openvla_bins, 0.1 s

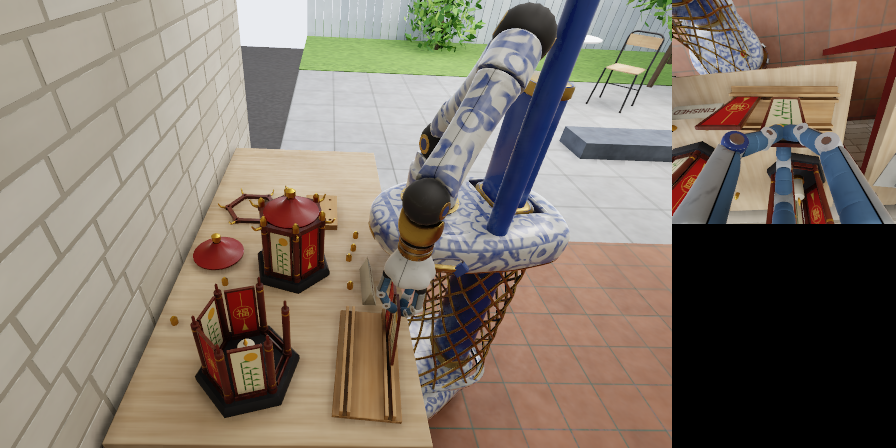R 128 165 752, -5 80 60, -56 48 -68, 2, tips 0 -8 146, 6 2 146, -12 6 146. Base. Camera 765, 4 -80 -60

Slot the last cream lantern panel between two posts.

123 126 128 128 124 125 0 128 128 128 128 128 128 128 128 128 128 128 128
